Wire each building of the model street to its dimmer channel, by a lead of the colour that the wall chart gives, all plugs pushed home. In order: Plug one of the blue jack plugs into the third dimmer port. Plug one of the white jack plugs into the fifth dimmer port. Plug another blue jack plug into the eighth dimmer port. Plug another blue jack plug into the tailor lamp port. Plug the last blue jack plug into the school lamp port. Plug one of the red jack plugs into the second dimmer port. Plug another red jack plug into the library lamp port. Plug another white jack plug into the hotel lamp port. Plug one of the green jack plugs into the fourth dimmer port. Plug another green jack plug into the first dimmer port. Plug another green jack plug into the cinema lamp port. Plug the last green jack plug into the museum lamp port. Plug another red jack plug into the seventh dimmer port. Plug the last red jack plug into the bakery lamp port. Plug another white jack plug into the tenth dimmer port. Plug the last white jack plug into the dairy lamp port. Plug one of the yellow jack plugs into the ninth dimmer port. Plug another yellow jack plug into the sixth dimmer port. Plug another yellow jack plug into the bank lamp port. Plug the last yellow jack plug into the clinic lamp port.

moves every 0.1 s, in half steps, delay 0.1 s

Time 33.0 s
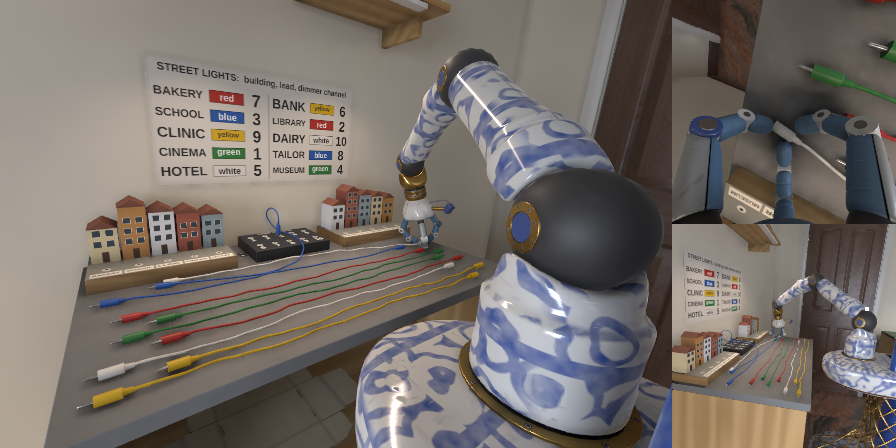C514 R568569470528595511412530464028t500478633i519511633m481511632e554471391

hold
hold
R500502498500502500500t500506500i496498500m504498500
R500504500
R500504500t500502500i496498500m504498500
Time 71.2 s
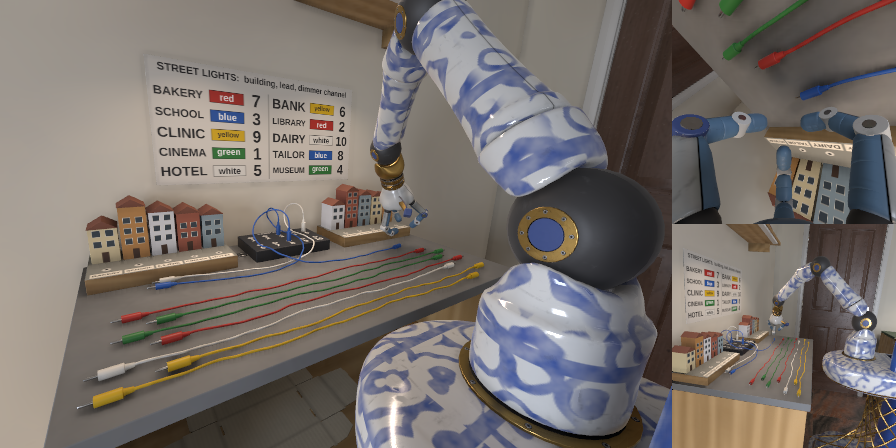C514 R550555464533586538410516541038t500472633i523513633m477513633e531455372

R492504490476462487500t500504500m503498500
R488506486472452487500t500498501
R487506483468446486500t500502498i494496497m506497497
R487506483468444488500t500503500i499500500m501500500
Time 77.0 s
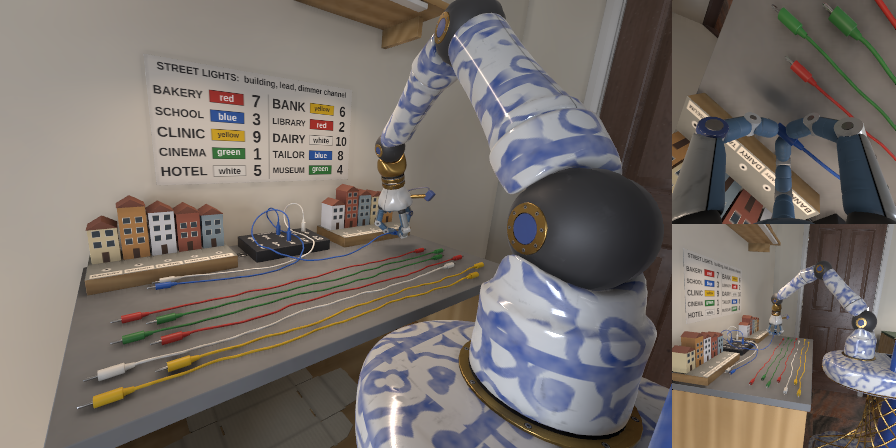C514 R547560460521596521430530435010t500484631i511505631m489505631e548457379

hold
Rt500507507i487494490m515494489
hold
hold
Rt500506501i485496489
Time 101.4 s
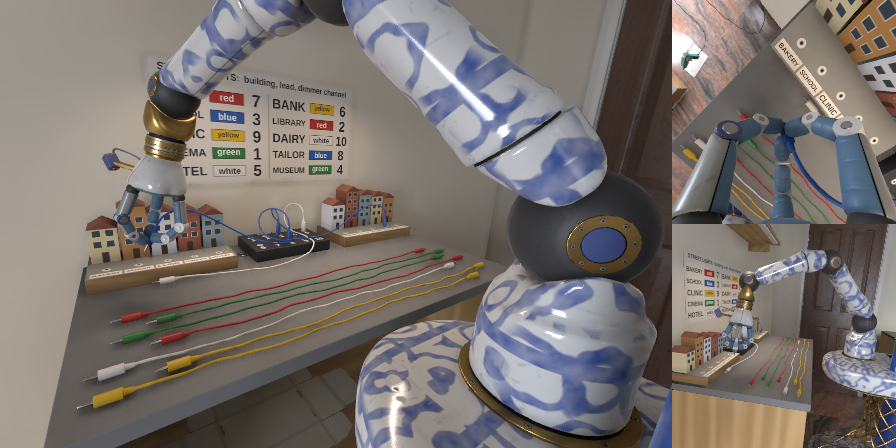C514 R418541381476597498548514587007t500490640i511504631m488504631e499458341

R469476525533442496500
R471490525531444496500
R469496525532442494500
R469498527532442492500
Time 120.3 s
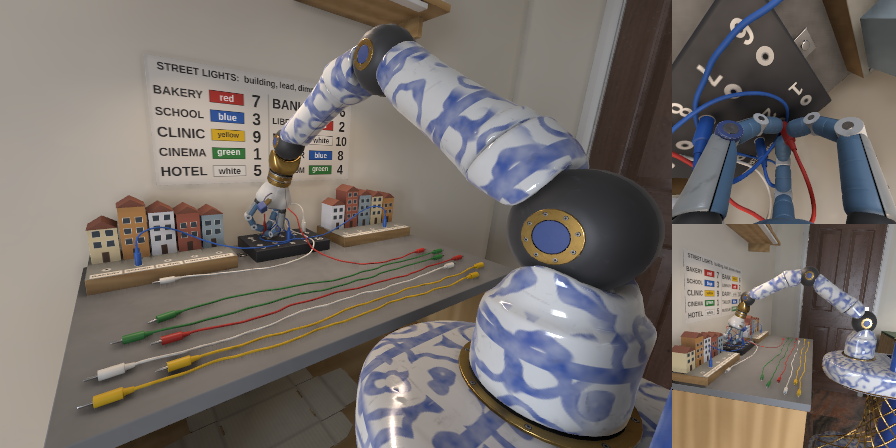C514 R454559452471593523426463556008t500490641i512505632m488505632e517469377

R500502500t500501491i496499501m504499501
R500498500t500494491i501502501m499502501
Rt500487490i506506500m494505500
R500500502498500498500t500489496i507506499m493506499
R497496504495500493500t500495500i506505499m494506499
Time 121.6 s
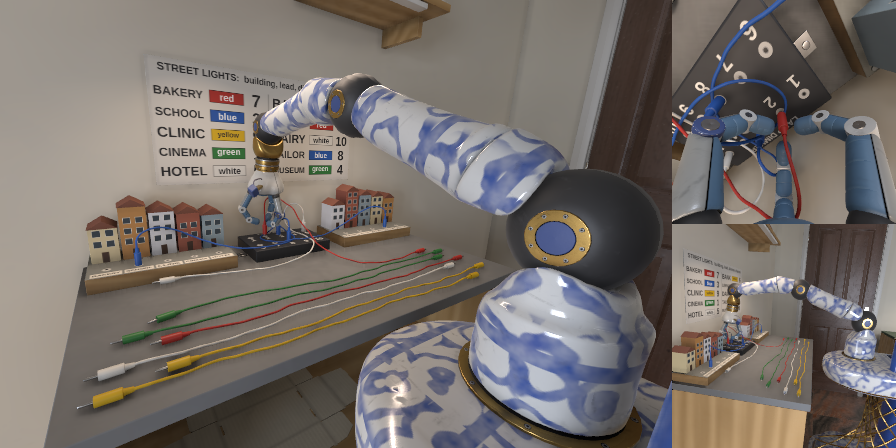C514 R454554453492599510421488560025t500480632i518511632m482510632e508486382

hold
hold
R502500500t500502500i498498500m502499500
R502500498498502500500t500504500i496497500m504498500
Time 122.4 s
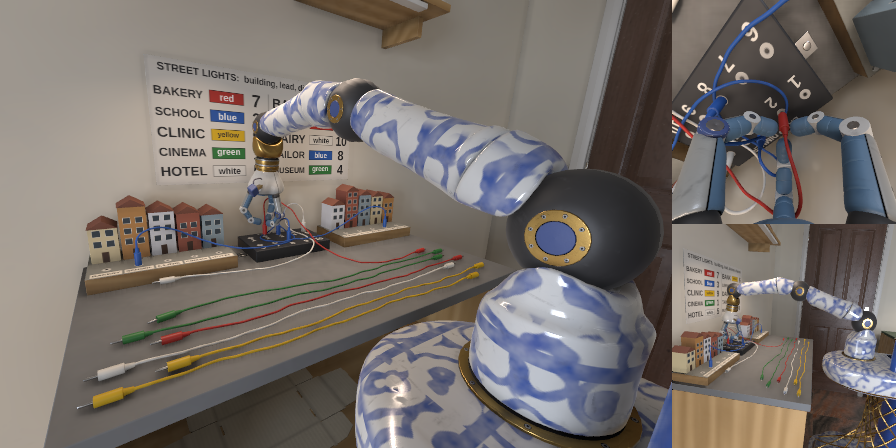C514 R454554453493599510421488560015t500485632i513508632m487508632e508486382

R500502500t500504500i496498500m504498500
R500504500t500504500i496498500m504498500
R500508500t500504500i496498500m504497500
R500510500t500504500i498499500m502499500
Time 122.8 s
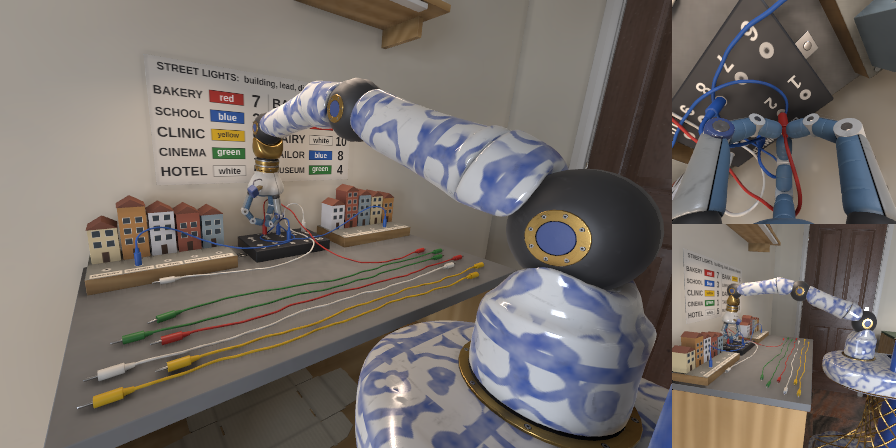C514 R454555453492599510421488560005t500490632i509506633m491505633e508486382

R500516500t500504501i500499500m499500500
R502520500t500499500i499499499m502499499
R502524500t500502498i495496496m506496496
R500526500t500501499
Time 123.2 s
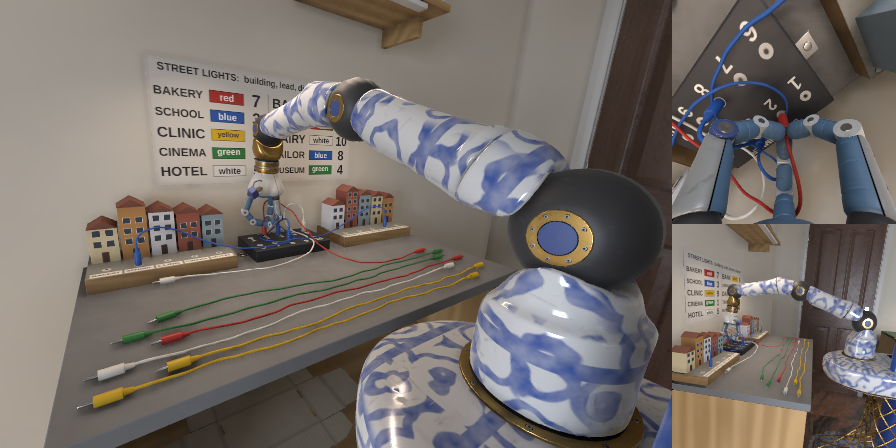C514 R454555452492599510421488560004t500493632i509507632m490506633e508486382

hold
R500520500i494496498
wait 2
R502520500
R504522501
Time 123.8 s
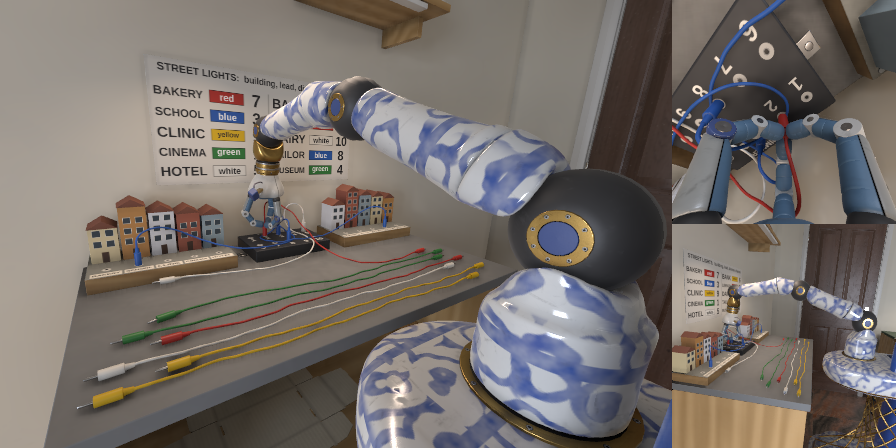C514 R454556453492599510421487560004t500491631i509506631m491505632e508486382

hold
R504524501
hold
R502524500
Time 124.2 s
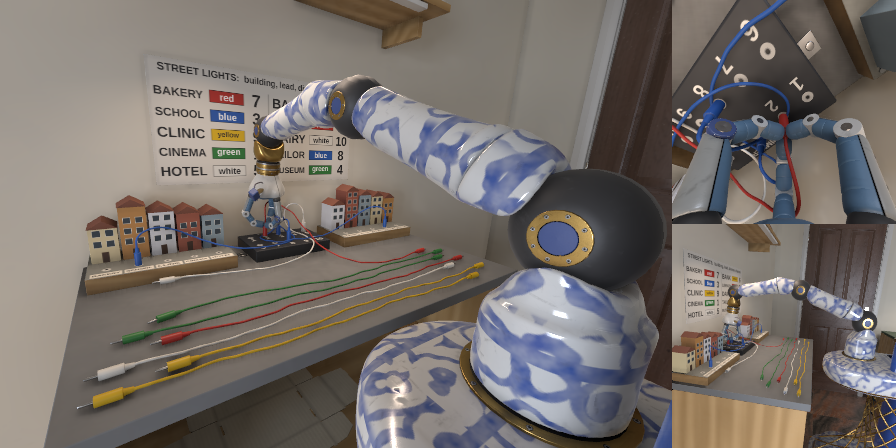C514 R455556452492599511421487560004t500491631i509506631m491505632e508485382

R500524500
R496526501
hold
hold
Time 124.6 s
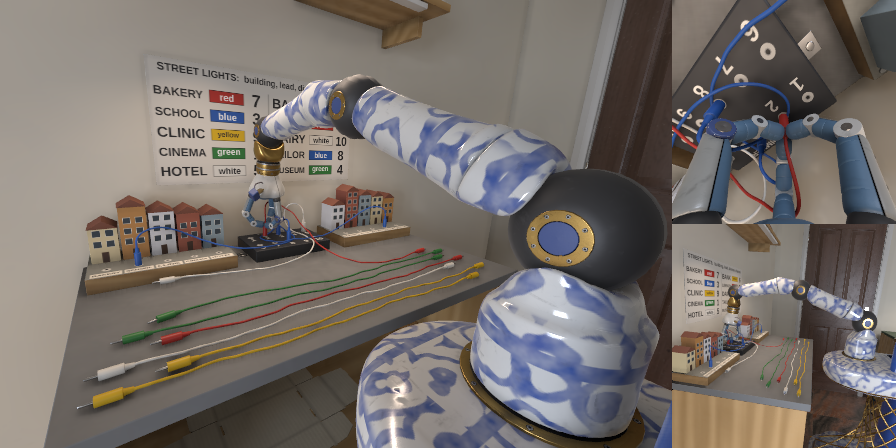C514 R454556453492599511421487560004t500491631i509506631m491505632e508486382

hold
hold
Rt500504499i494496497m507496497
R500518500t500502500i495497498m505497498
R500512500t500496501i501500500m499501500
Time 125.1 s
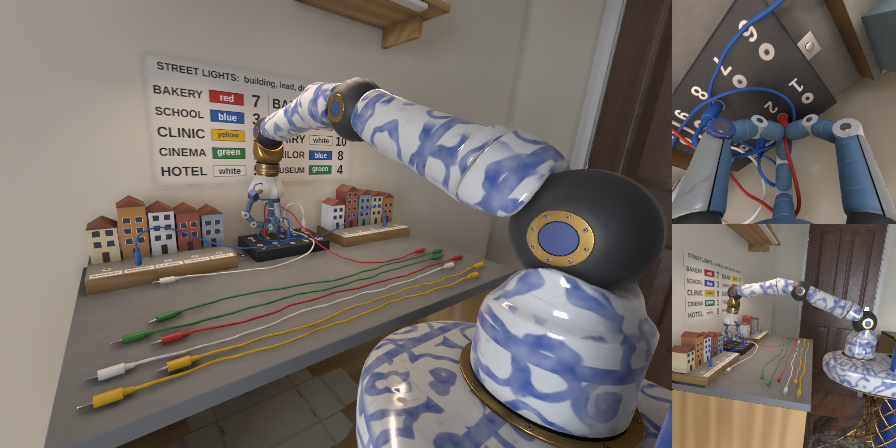C514 R454557452492599510421487560003t500491630i509505631m492505631e508486382

R500508502t500489502i508504501m492505501
R500504500t500487503i510506502m489507502
R500498500t500488503i511507503m489507502
R500486500t500495501i506504502m495503501
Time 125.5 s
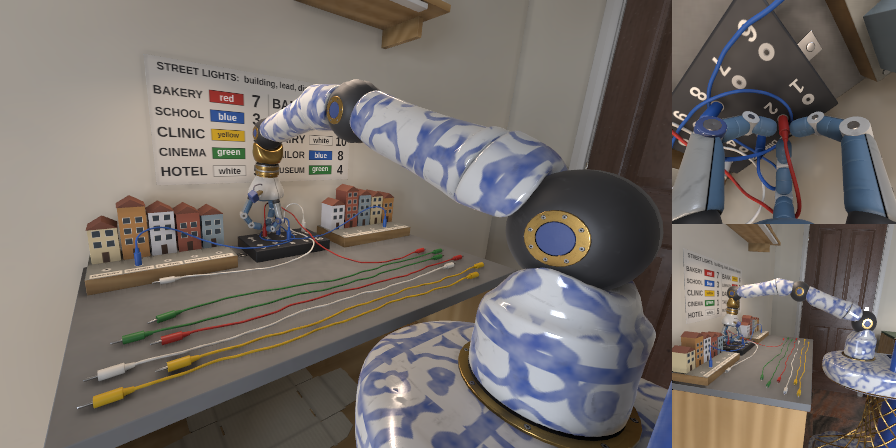C514 R454558453493599510421488560021t500480633i516509632m484509632e508487382

R500480500t500499500i502501500
R500474500
R502456498500498498500
R505430497500494498500
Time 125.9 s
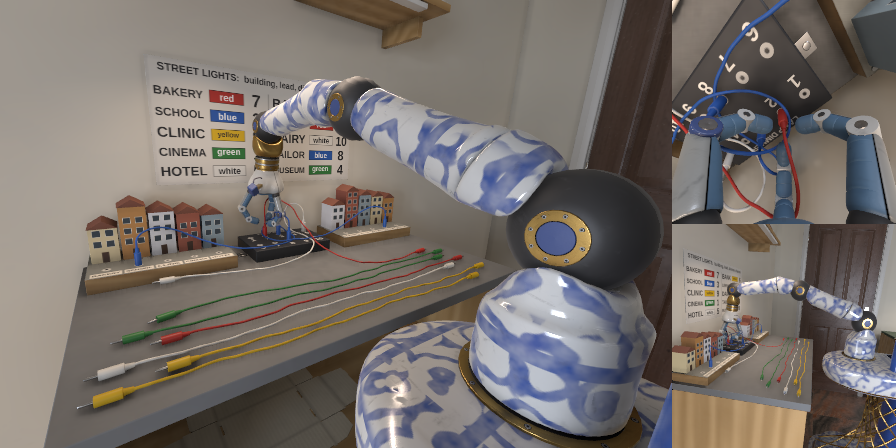C514 R454553452493599510421488560028t500478633i519511633m481511633e508486382

R527420497501486496500
R563430501502476490500
R593454501503468486500
R612480498503462484500
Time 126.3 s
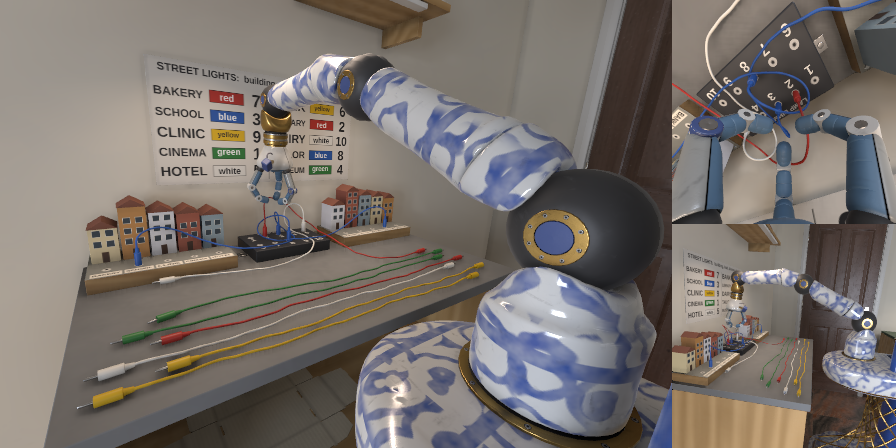C514 R463538453496599511413491549028t500478633i519511632m481511633e511478380

R621496495503460484500
R623500496501460484500
R625500496499458482500
R625498496499458482500
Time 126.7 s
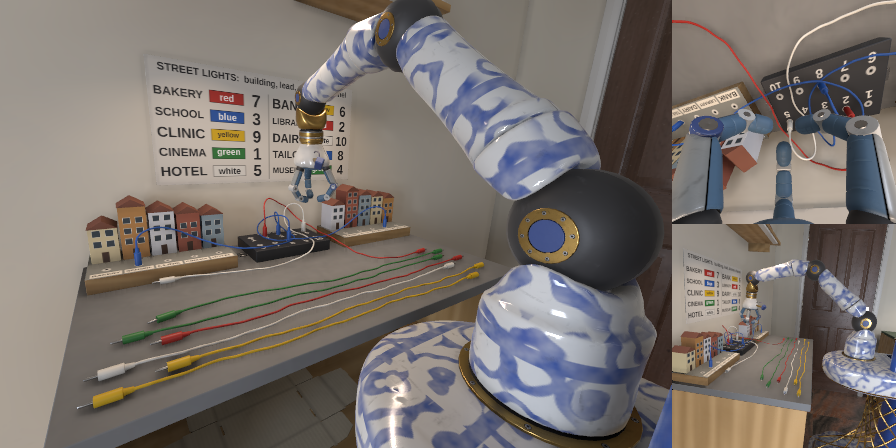C514 R493537452504599513401502516028t500478633i519511632m481511633e528458373

R622502498499460482500
R622508498497460481500
R618518497497462483500
R618528497497462483500
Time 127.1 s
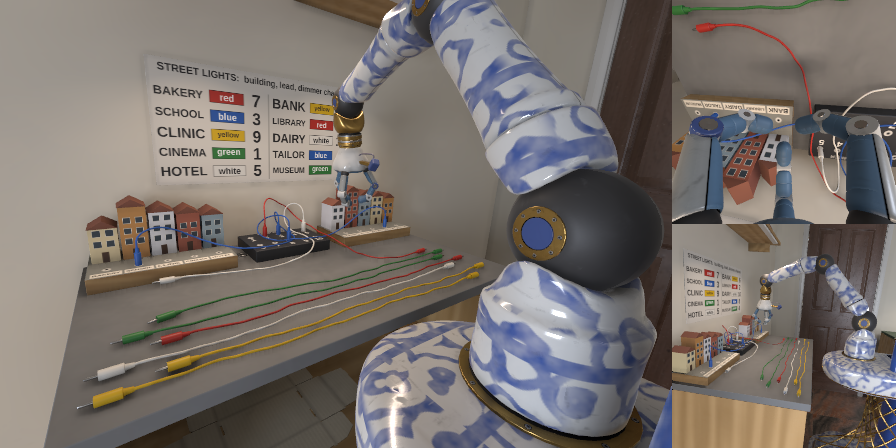C514 R516538451511598514401513490028t500478633i519511632m481511633e536452370

R616540497495462481500
R612550498495464483500
R602558498495466485500e523502508
R592558496497470485500
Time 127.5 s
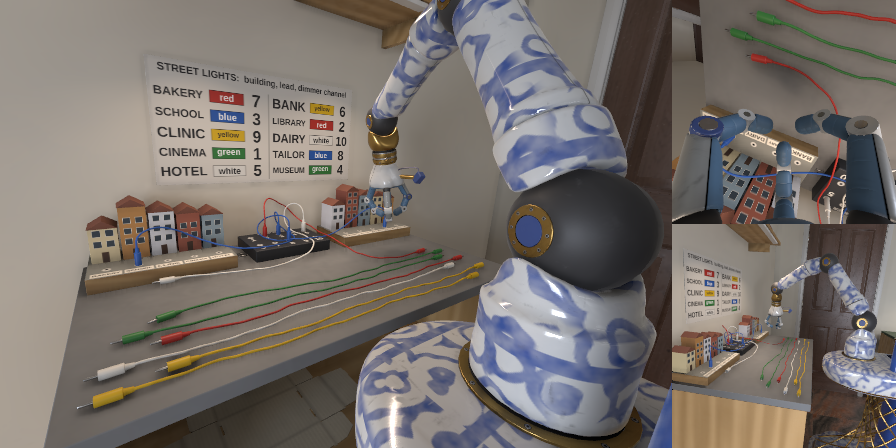C514 R540547451518597515410523463028t500478633i519511632m481511633e545450370

R574552497496476487500
R557540498497482491500
R539528499497486493500
R521516498499492496500
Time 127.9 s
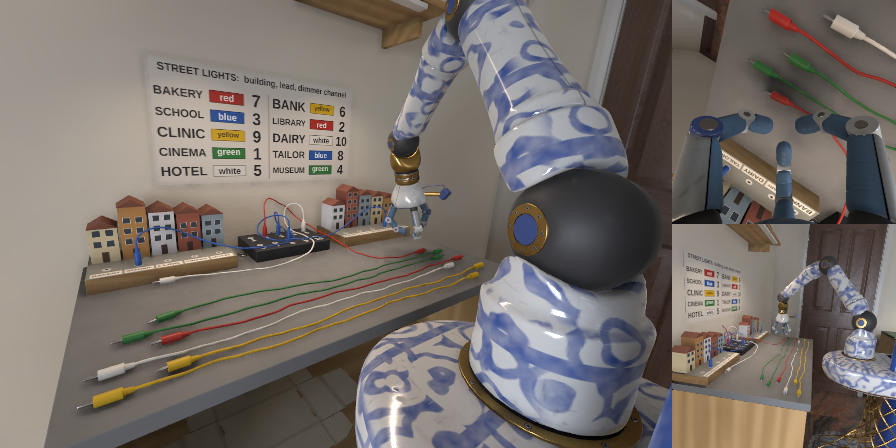C514 R556558450523596516420528447028t500478633i519511632m481511633e549452373

R508506499
R502502500
hold
hold
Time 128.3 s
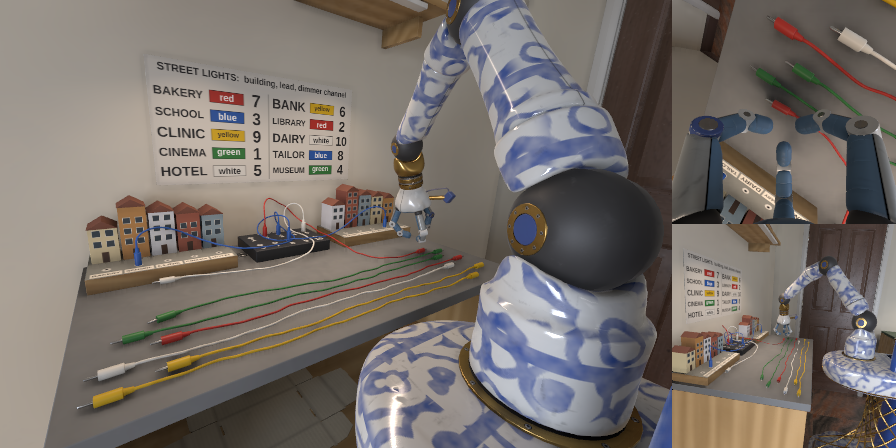C514 R557559450524596516421529446028t500478633i519511632m481511633e549452373

R500498500
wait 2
R500500500
hold
R502504500500498500500
R508510503500496500500
R515520507500492500500
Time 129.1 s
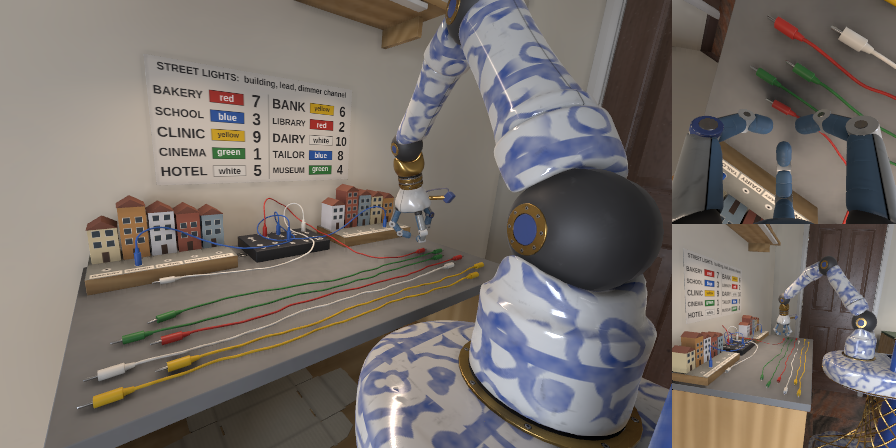C514 R557559450524596517421529445028t500478633i519511632m481511633e549452374

R519528509500490500500
R517530509500490500500
R513526506500492498500
R508522503
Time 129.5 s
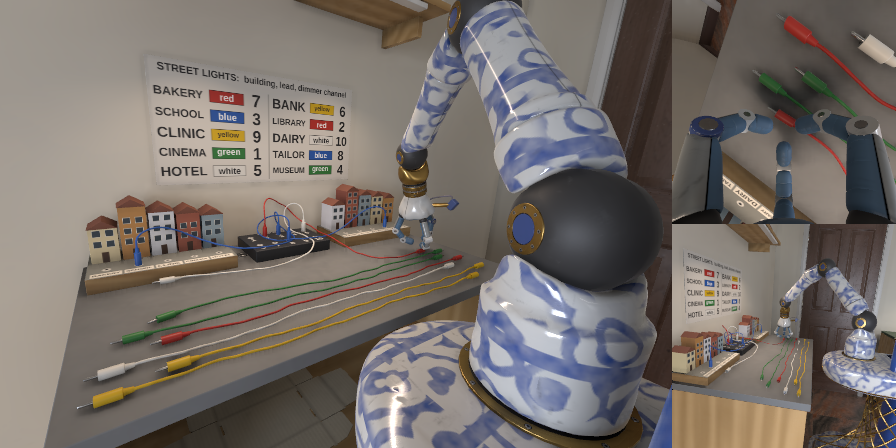C514 R561565452523596518425529440028t500478633i519511632m481511633e551455377

R504520501500498500500
R502516498
R505512495
R503508494
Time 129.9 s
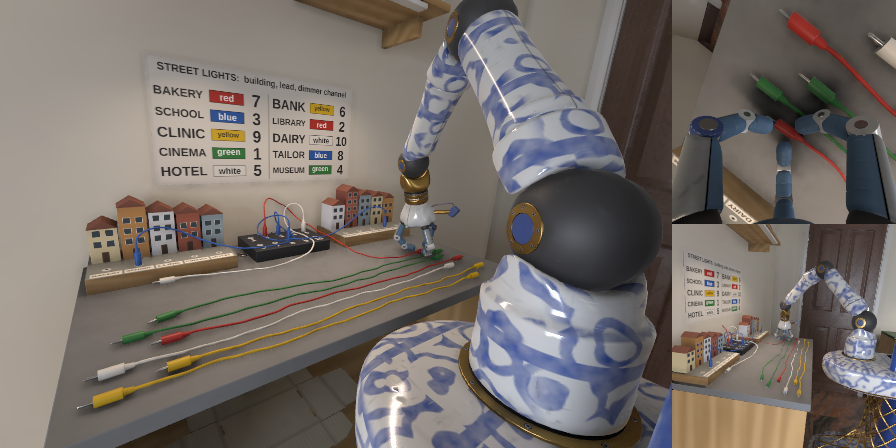C514 R562569452523596518426529439028t500478633i519511632m481511633e552456379

R500506500
hold
hold
Ri501501502
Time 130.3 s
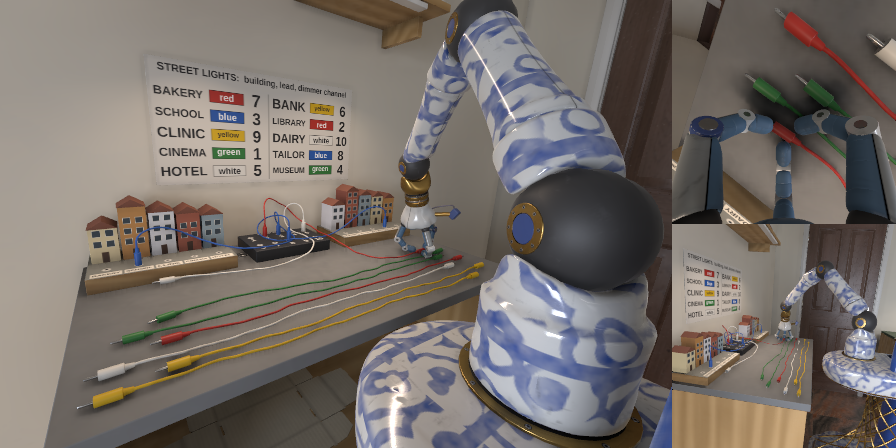C514 R562569452523596518426529439027t500478633i519510632m482510632e552456379

Rm499502501
hold
Ri501502502
hold
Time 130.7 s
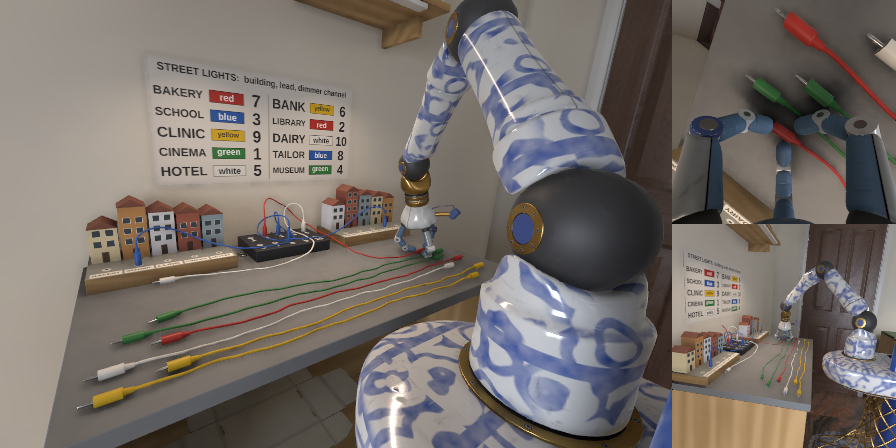C514 R562569452523596518426529439027t500478633i519510632m481510632e552456379

R500504502t500505500i496498501m504499501
R500504502500502500500m504498501
Rt500505499
Rt500499500i495498500m504497500
Ri495498500m504497500
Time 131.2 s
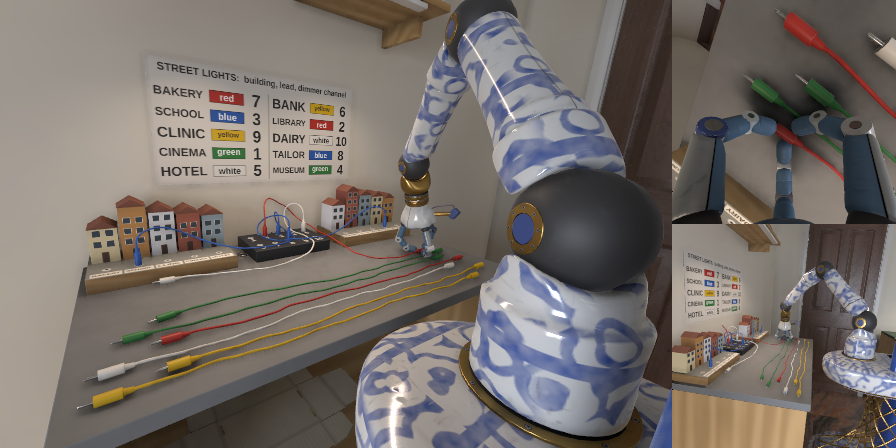C514 R562569452523596518426529440019t500483632i515508633m485509633e552457379

Rm504498500
Ri496498500m500501500
Rt500504498i496498497m505498497
R500498500t500510495i488494491m513493491
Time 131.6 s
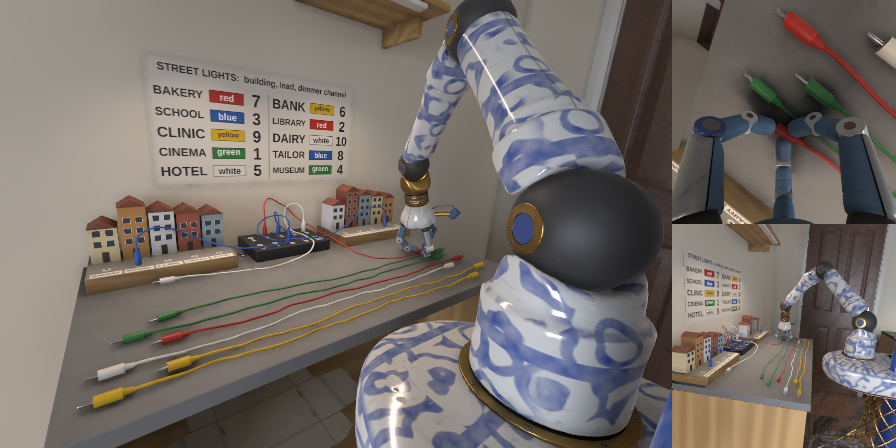C514 R562570452523596518426529440015t500481632i512506633m487507633e551457379

R500492502t500515491i481490484m520489484
R500482500t500515490i480489482m521489482
R500472500m521489482
R500466500t500515490i480489483
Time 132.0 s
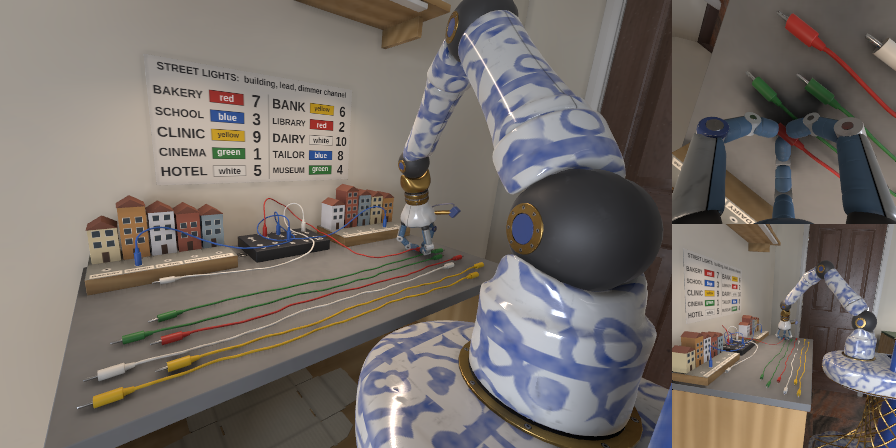C514 R562567452523596518426529440010t500485631i511505631m489505632e552455377

R500466500
R500474500
R500480500
R500488500
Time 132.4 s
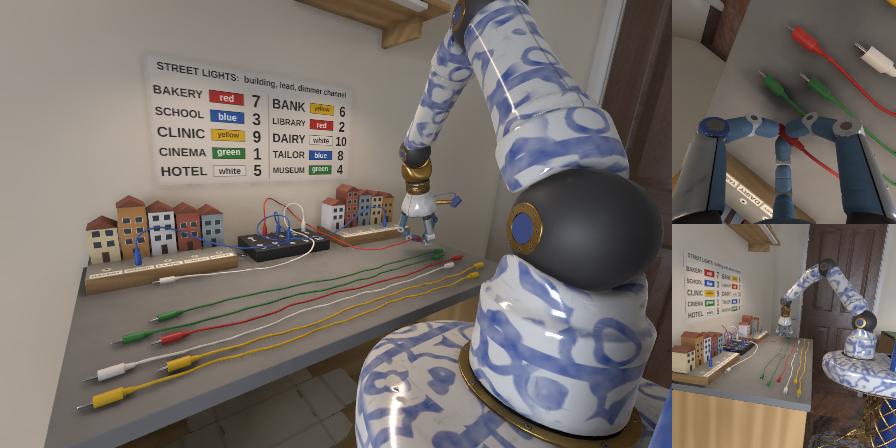C514 R562561452523596518426529440010t500485632i511505632m489505632e553453375

hold
hold
hold
Rt500508506i484492487m514492489
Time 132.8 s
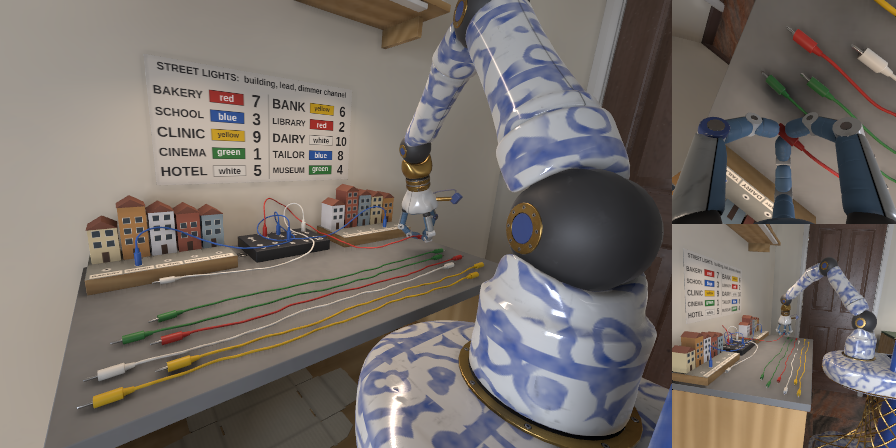C514 R562560452523596518426529440010t500485632i511505632m489505632e553453375

hold
Rm515493489
Rt500507500m516495489
Ri483494487
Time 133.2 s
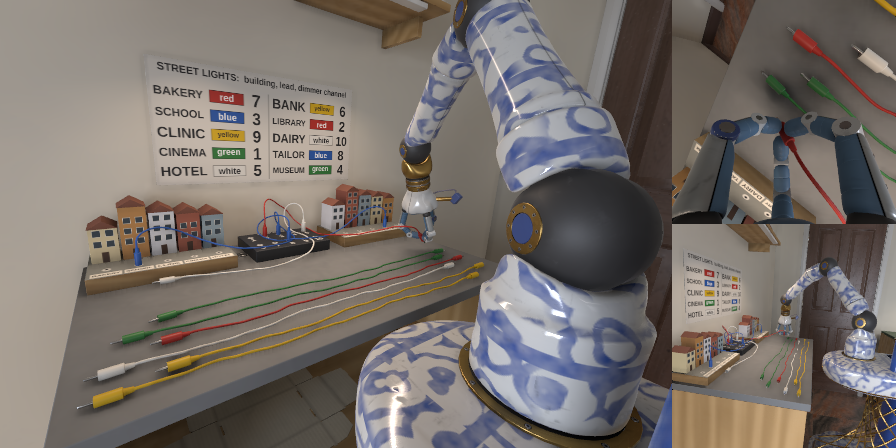C514 R562560452523596518426529440008t500488640i511503632m488503632e553453375

Rt500507498
hold
hold
hold
R493488503504508503500
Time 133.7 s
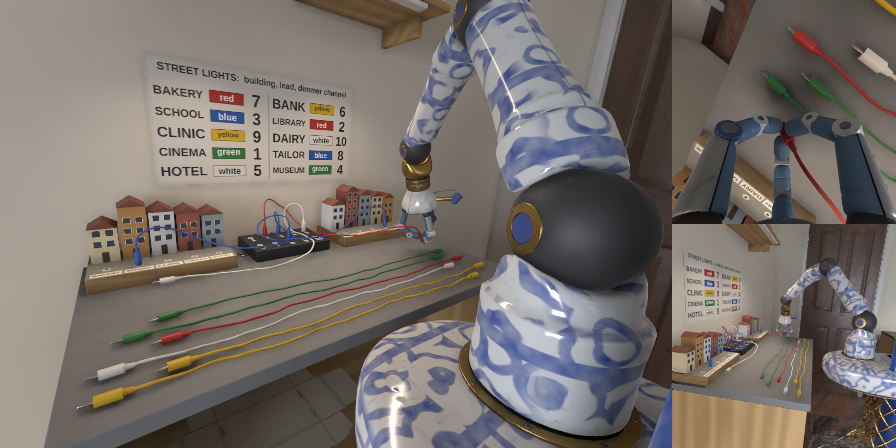C514 R562560452523596518426529440007t500489641i511504633m488504633e553453375

R486472508505516507500
R473450515507528516500
R462432521510542522500
R453426526511552526500
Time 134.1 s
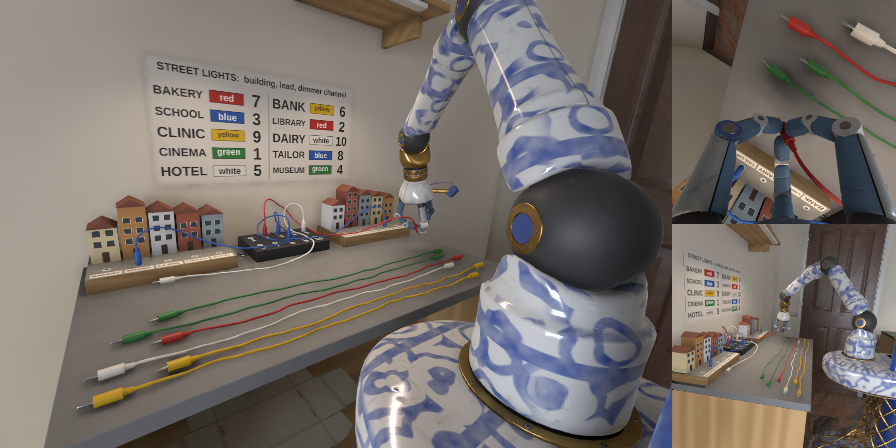C514 R558552455518596519415525453007t500489641i511504633m488504633e552451373

R448430529513556529500
R448446531511558530500
R445460533508558532500
R445476533506558534500
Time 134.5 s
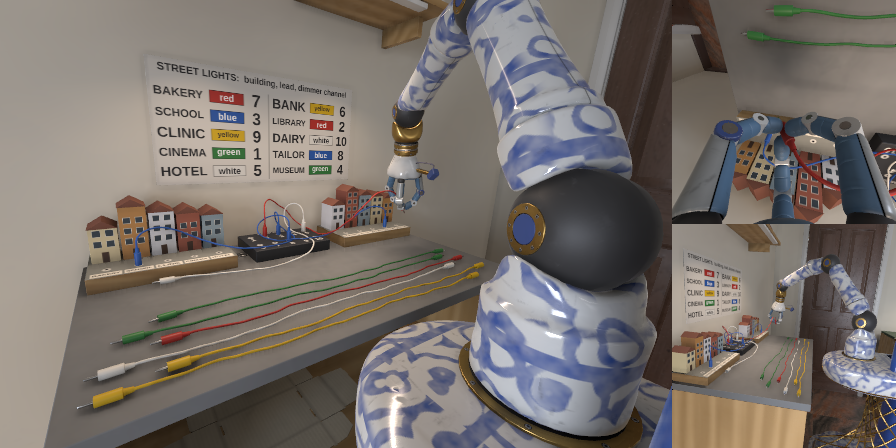C514 R545538462505597522400505500007t500489641i511504633m488504633e550450372

R445488533506558534500
R445496533504558533500
R443500532502556533500
R443500532500558535500
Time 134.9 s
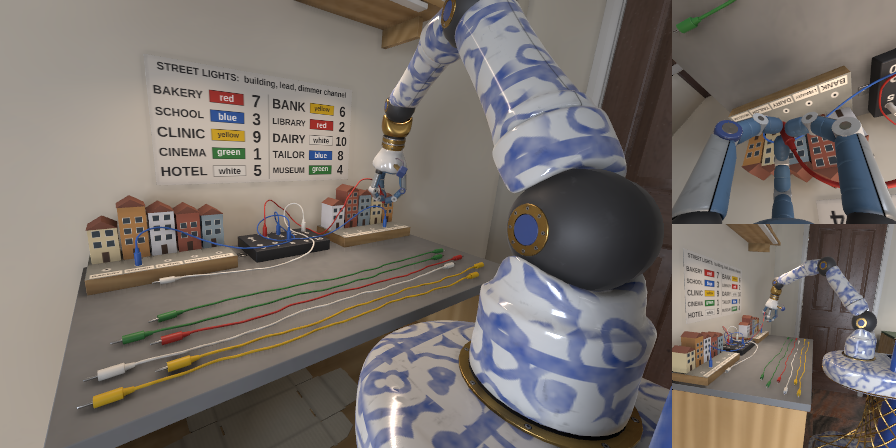C514 R534536468494597525409484537007t500489641i511504633m488504633e548453374

R448504531498556534500
R453530526496552532500
R462556521495544528500
R477568512496528520500
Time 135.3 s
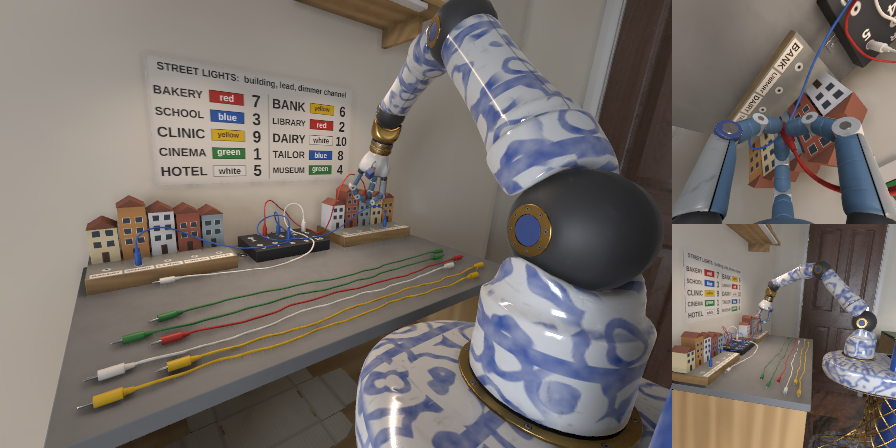C514 R522540474482595527436468570007t500489641i511504633m488504633e545458379

R493564505500514512500
R500542500501506506500
R502522500
hold
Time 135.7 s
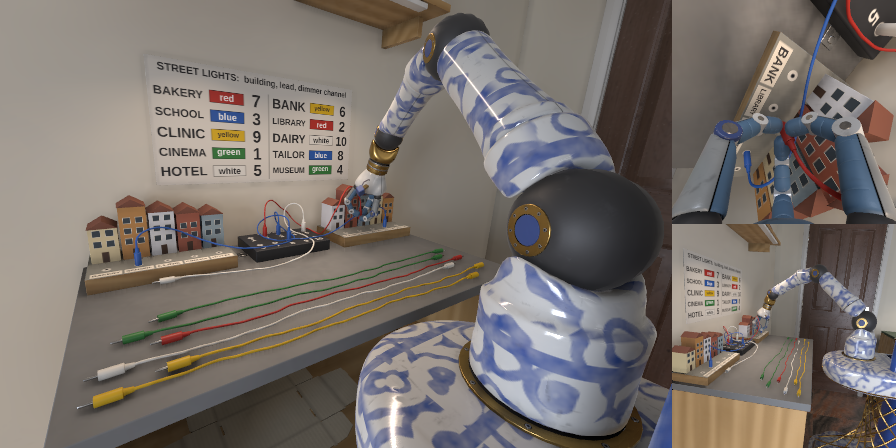C514 R520551476478593528447464577007t500489641i511504633m488504633e545462383

hold
R500500500
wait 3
R501502496
R499506494
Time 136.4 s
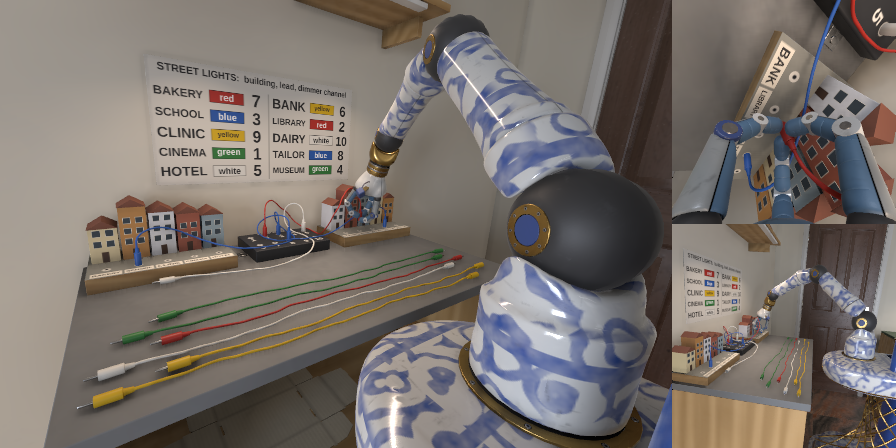C514 R520552476478593529447464577007t500489641i511504633m488504633e545462383

R499512492500502498500
R497516491
R500516498
R501512504
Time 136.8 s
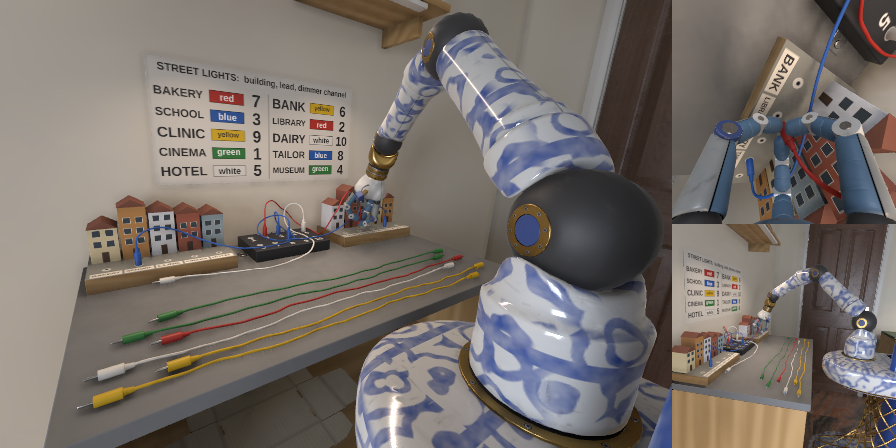C514 R520555474479593529447464577007t500489641i511504633m488504633e544462383

R503510509
R501508508
R501506504
R500508502
